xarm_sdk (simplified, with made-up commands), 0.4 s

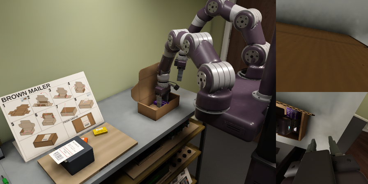R 480 -193 142, 7 4 -100, 54 -84 1, 44. L 480 -31 17, -1 1 -100, 5 -100 -1, 56. Base. Camera -253 846 682, 66 -60 -46, -69 -73 -3
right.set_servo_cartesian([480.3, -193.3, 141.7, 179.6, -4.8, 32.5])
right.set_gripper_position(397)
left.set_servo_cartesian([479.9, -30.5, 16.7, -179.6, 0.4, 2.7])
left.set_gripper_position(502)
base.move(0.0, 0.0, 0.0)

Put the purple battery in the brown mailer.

right.set_servo_cartesian([480.4, -193.4, 141.6, 179.6, -4.7, 32.5])
left.set_servo_cartesian([479.9, -30.5, 15.8, -179.6, 0.4, 2.7])
left.set_gripper_position(611)
